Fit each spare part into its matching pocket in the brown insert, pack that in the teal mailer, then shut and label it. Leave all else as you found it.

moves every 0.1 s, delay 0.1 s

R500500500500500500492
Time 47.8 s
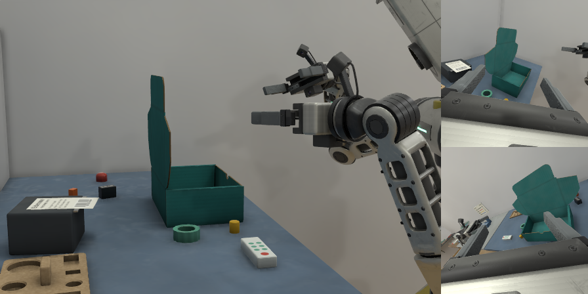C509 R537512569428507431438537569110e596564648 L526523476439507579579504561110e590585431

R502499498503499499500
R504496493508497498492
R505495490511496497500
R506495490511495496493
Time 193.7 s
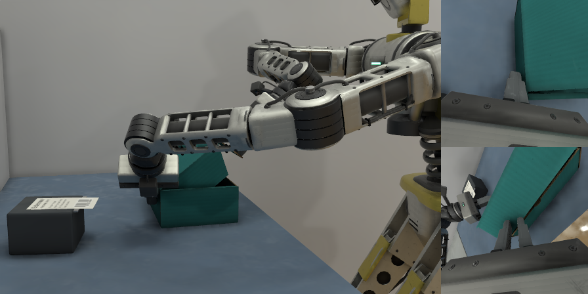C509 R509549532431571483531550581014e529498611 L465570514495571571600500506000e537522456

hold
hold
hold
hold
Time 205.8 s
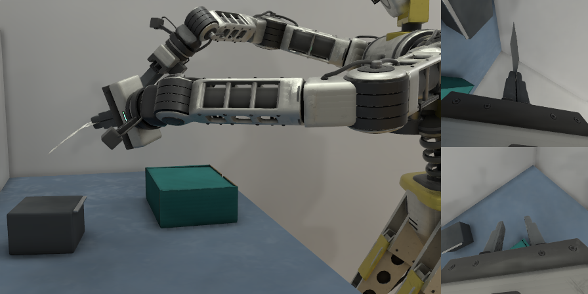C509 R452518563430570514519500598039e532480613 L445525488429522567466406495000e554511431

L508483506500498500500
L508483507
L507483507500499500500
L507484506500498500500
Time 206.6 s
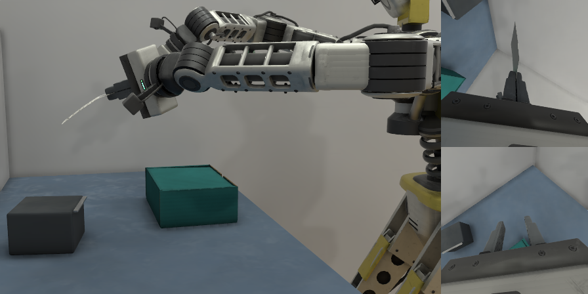C509 R451518563430570514519500598039e533479613 L450514491426522564467406494000e557501428

hold
hold
B499500504
B496500515
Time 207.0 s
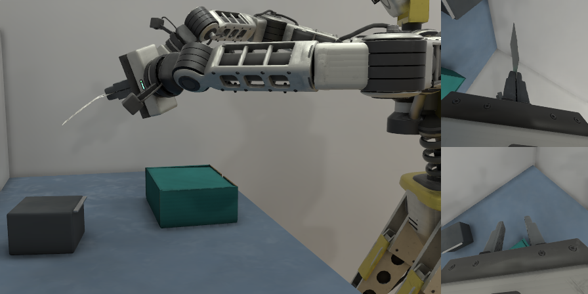C509 R451518563430570514519500598039e533479613 L450514491426522564467406494000e558501428

B491500531
R501499498 L501499498 B486499547
R501499498500499500500 L502499497 B483499560
R501499498 B481499568
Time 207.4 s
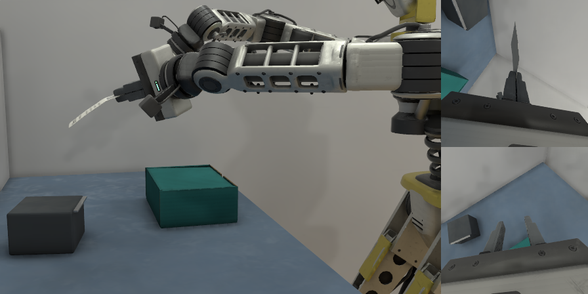C509 R455518546429570506509500600039e530479602 L461514475420522556467406490000e578501422

B480499571
L500500500 B480499570
B481499564
B484499555
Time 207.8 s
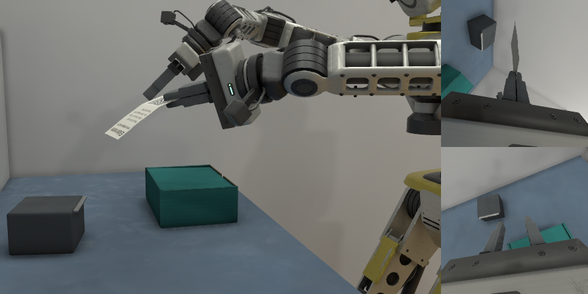C509 R468518510430570490485500599039e528479584 L490514442409522536471406483000e612501417

R499500501 B488499542
L499500501 B493499527
L498500501
R498501502 L497500502
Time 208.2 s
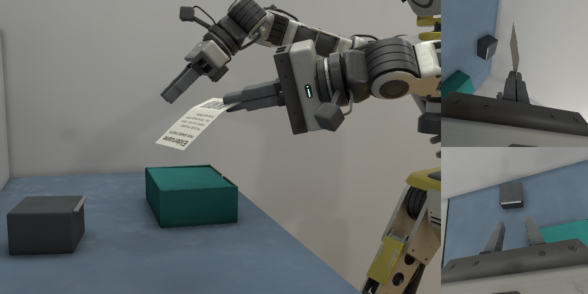C509 R475517497431570484477500597039e528479577 L503514432406522528472406481000e627501418

hold
R500500501
hold
hold
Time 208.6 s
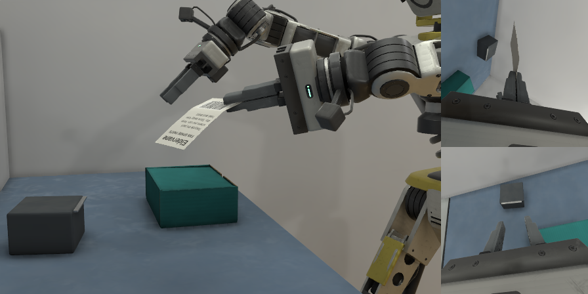C509 R475518498431570484477500597039e528479578 L502514432407522528472406481000e626501418

hold
R500501500 L500501500
R500505500e500505500 L500505500e500505500
R500513500e500513500 L500513500e500513500
R500521500e500520500 L500521500e500520500
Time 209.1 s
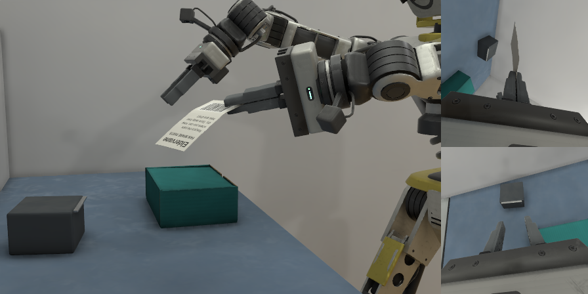C509 R475520498431570484477500597039e528482578 L502517432407522528472406481000e626503418

R500526500e499524500 L500526500e500524500
R500525500e499523500 L500525500e500523500
R500521500e500520500 L500521500e500521500
R500520500e500520500 L500519500e500520500
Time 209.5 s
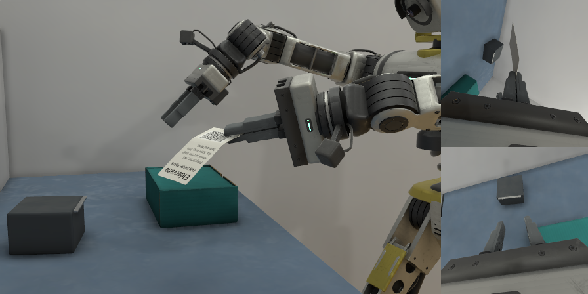C509 R475530498431570484477500597039e528491578 L502527432407522528472406481000e626513418

R500519500e500520500 L500519500e500520500
R500520500e500520500 L500520500e500520500
R500518500e501519500 L500519500e500519500
R500513500e501516500 L500513500e500515500
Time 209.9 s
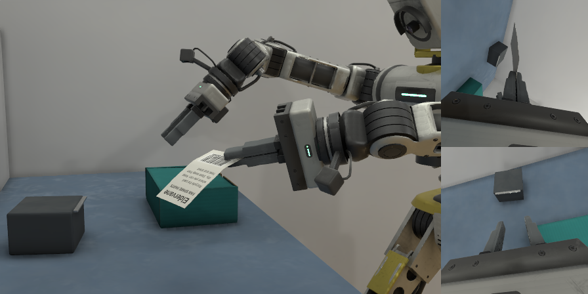C509 R475539498431570484477500597039e528500578 L502535432407522528472406481000e626522418

hold
hold
hold
hold
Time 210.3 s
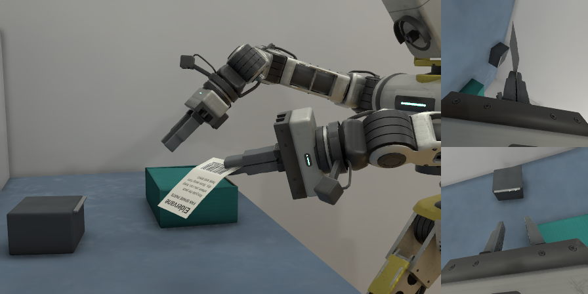C509 R475540498431570484477500597039e528502578 L502536432407522528472406481000e626523418

hold
R500502511500494500495 L498502515501502505500
R501504521500489500490 L495504530503505509500
R500505526500487500500 L494505535503505509500
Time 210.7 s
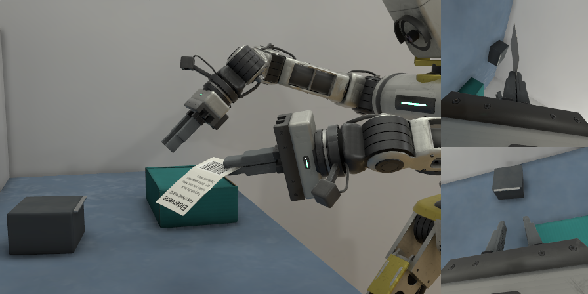C509 R475541503432570478469500595029e527502585 L501537438406515532477405480000e625528419

R501504523500488500496 L496503531503504508500
R501504521500489500500 L498502529503504507500
R501504521500489499495 L498503529502504506500
R501505522500488499500 L497503529502503505500
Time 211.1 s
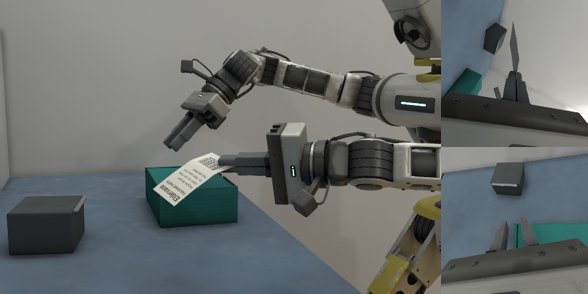C509 R475543513438571466451500587020e526504600 L500539453408504538487404477000e622537420

R501504522500488500496 L498503528502503504500
R501504522500489500500 L498502529502503503500
R502504522500489500495 L498502528501502503500
R501504523500488500500 L499502529501502502500
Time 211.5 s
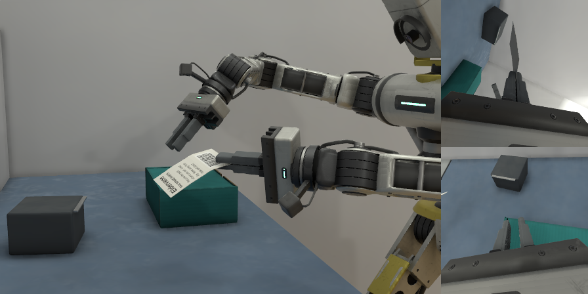C509 R476544521444570457439500579011e528508614 L499539463409499541490404475000e619542423

R501504523500488500497 L499502528501501502500
R502504523500488500500 L499500529500501501500
R502504523500488500500 L499501528500501500500
R501504523500488500500 L499500528
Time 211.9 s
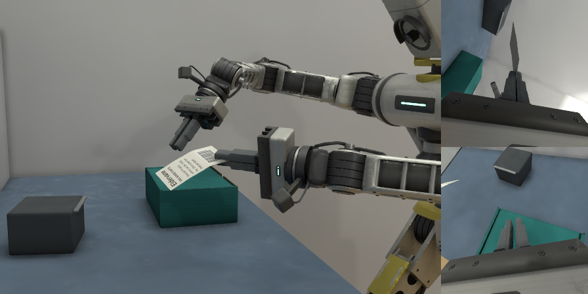C509 R477546531452570447426500567007e532511626 L499540475410497542491404475000e615541424

R501504523500488499493 L499501528
R501504523500488499500 L498500528500501500500
R502504523500488500500 L498500529
R502504522501488501500 L498500528499501499500
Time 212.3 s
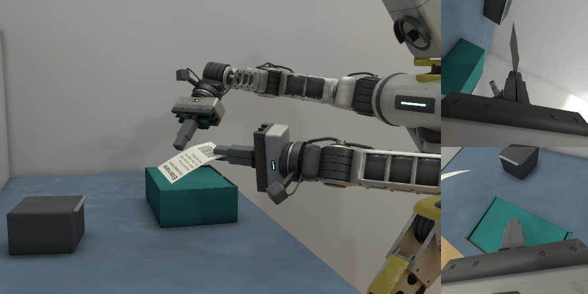C509 R477548542464570439414500551000e536515635 L498540489410497543491404475000e609538426

R502504522501489500500 L498500528
R502504522500489500500 L498500528499501498500
R502505523500488500500 L498501528
R502505525500487500500 L497500528499501498500
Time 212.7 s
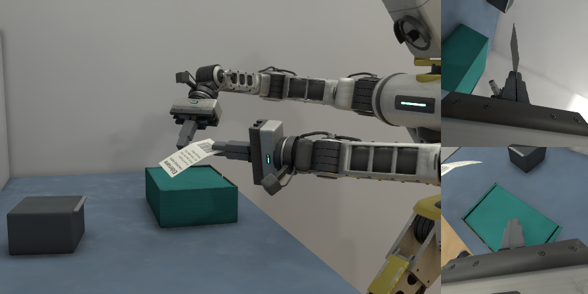C509 R478549552474570434407500536000e540518641 L497540501410500545488404476000e601533429

R502505525501488500500 L496501528499502497500e480483511
R501503517500492500500e505499505 L496500528499502497500
Re502496502 L496500528499502497500
L496501527498503497500
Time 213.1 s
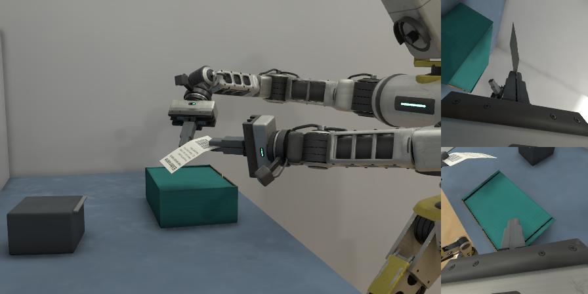C509 R479550558481570432404500527000e542518643 L495540512412504547484404478000e593527434

L495501527498504497500
L494503528498504496500
L494504528497505495500
L494504528497506495500
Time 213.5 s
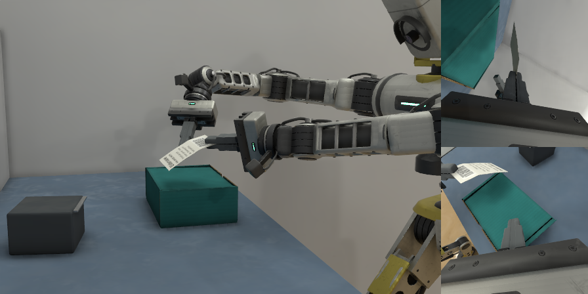C509 R479550557481571432404500527000e542518643 L493541525416512553476404483000e586522441

L493506527497506495500
L493508529496507494500
L493509529495508494500
L496506519497505496500
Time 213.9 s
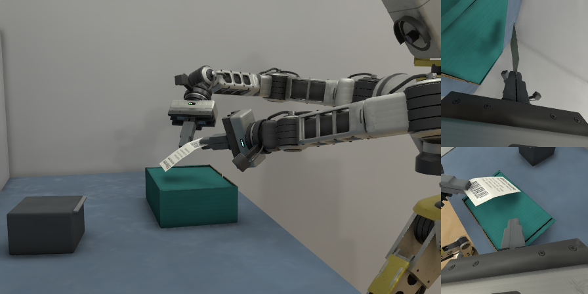C509 R479550558481571432404500527000e542518643 L490545537423521560467406492000e579515450

L498502507499502498500
L500500500
hold
hold
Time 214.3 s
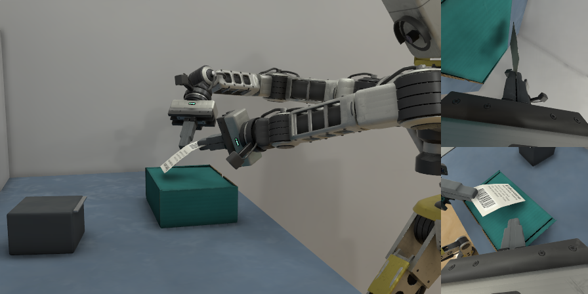C509 R479550557481571432404500527000e542518643 L490545537424522561466406492000e578514452

L500500500
hold
L500500501
hold
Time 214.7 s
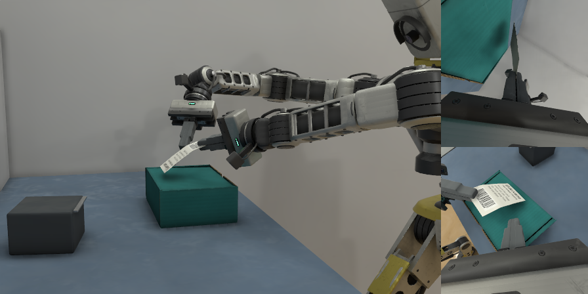C509 R479550557481571432404500527000e542518643 L490545537424522561466406492000e578514452

hold
hold
L501509500
R500500498 L503518501
R497503489 L505523501500501500500
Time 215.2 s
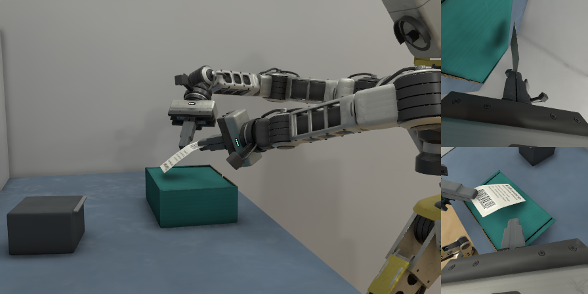C509 R479550557481571432404500527000e542518643 L490549538424522561466406492000e578517452

R494507478 L507521501
R492509472 L507522501
R492509471 L506520501
R492509471 L503512501
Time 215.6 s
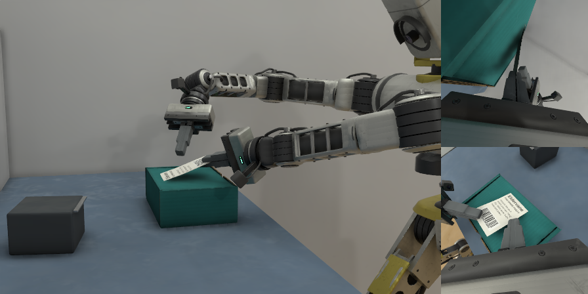C509 R476554547481571432404500527000e537518636 L493557538424522562466406492000e578526450

R492510471 L501504500
R493511474
R495512480
R497514489
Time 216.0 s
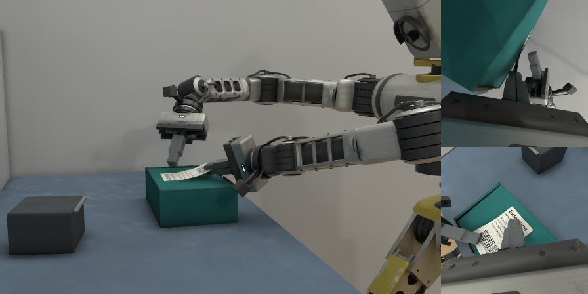C509 R473558537481571432404500527000e531520627 L493558538424522561467406492000e579527450

R499513496
R500508500
R500503500
hold
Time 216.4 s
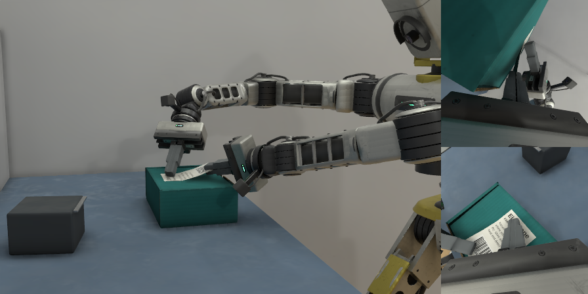C509 R472561535480570432404500527000e531521626 L493558538424522561466406492000e579527450

hold
L500498500500500500513
L500496500
hold
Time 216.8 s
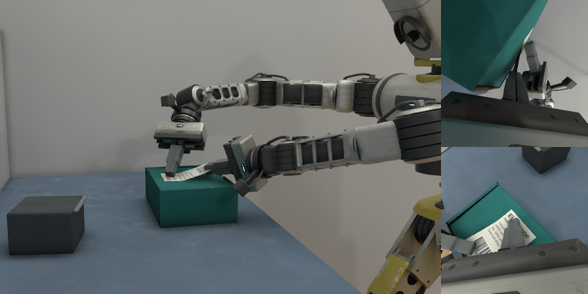C509 R473561535481570432404500527000e531521626 L493558538424522561467406492013e579526450

L501499500
L506499501
L513498503
L519496504e503491495
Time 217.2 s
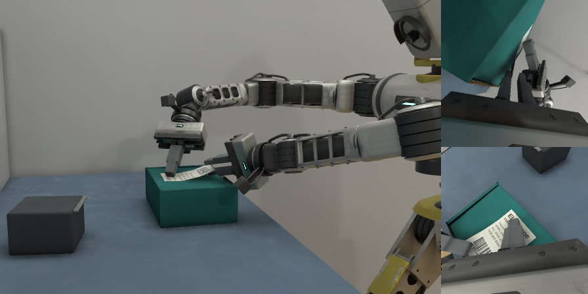C509 R473561535481570432404500527000e531521626 L496557539424522561467406492013e579525449

R501502500 L521495505e503489495
R505496501 L524490505
R511490503 L527486506
R519490505501500500500 L527483506
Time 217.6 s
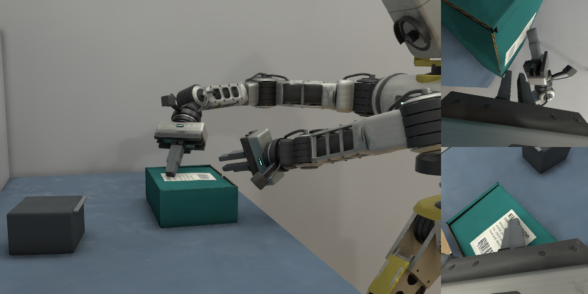C509 R475560535481571432404500527000e532520628 L506553541424522561467406492013e581520447

R524498506 L523485506
R518508504 L513491504
R508512502
R502509500 L500500500
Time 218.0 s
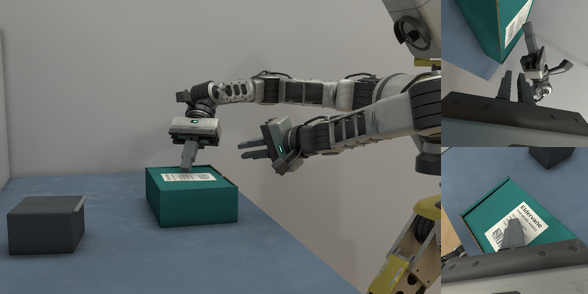C509 R482561537480571432404500527000e534520633 L513549543424522561467406492013e582516446

R501502500
R505494501
R510488502
R518490504
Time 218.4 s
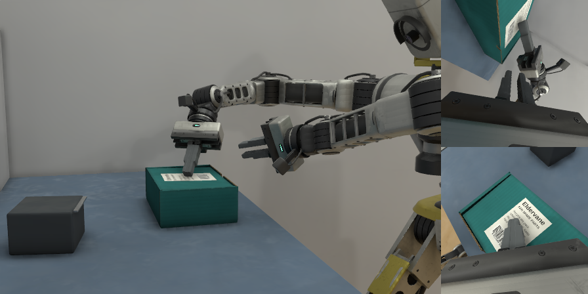C509 R483560537481571432404500527000e535519634 L513549543424522561466406492013e582516446

R524499506
R518508505
R508512502
R502510500
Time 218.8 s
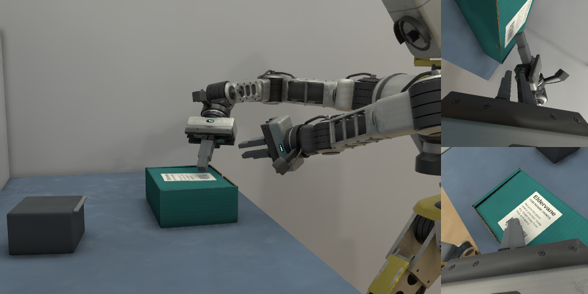C509 R491560539480571432404500527000e538520638 L513549543424522561467406492013e582516446

hold
hold
R501490500 L506491496500500500520
R501479502500500500525 L512482491500500500540
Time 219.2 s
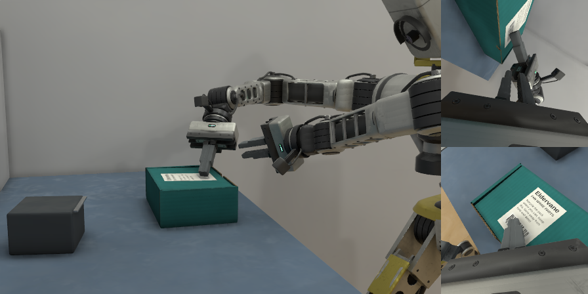C509 R491562539481571432404500527000e538520638 L513548543424522561466406492013e583514445

R502470507 L516475487500500500540
R504470513500500500539 L517474486500500500537
R505471518 L516475487e519474489
R506473520500500500526e512493513 L514479489
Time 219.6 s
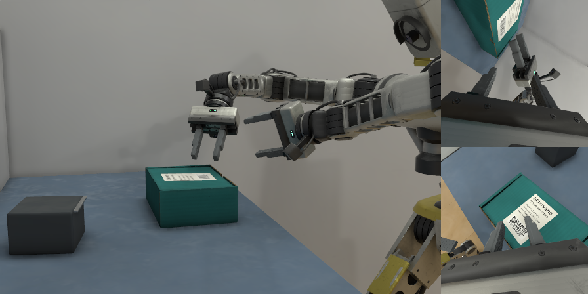C509 R492550543480571432404500527054e541517642 L520538537424522561467406492080e590504439

R505475520e511493511 L508487494
R505479517e510495510
R503488510
R501495503
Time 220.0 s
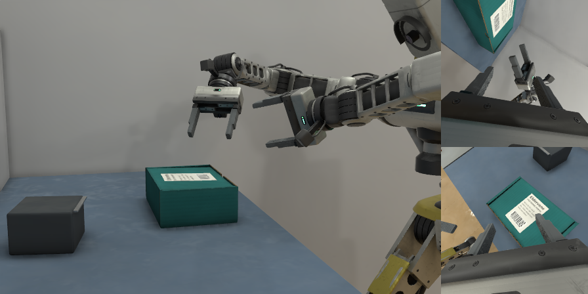C509 R494540551480571432404499528080e546515646 L523533535424522561467406492080e593501438

hold
hold
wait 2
R499501500
hold
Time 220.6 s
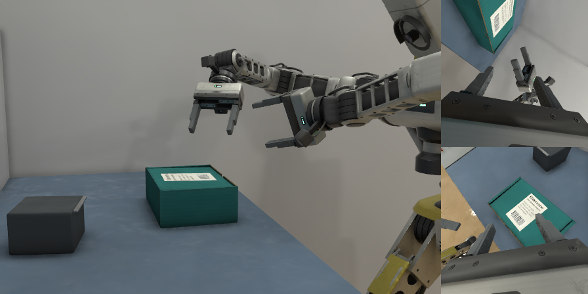C509 R494540551480571432404500527080e546515646 L522534535424522561467406492080e593501438

hold
hold
hold
hold
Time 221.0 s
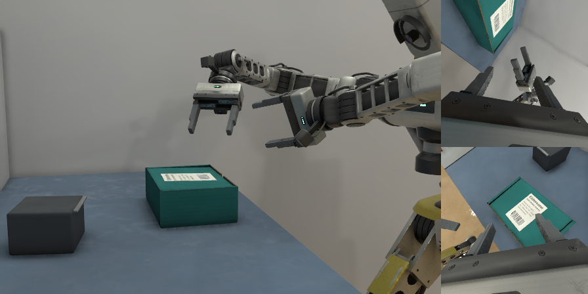C509 R494540551480571432404500527080e546515646 L522534535424522561467406492080e593501438

hold
hold
hold
hold
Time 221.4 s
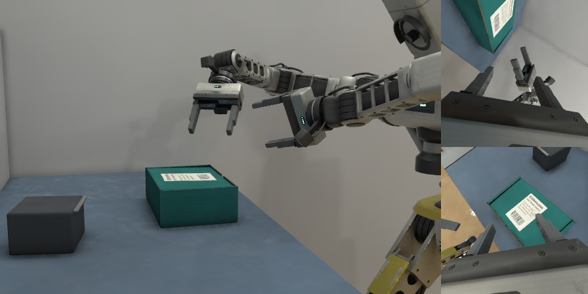C509 R494540551480571432404500527080e546515646 L522534535424522561467406492080e593501438

done
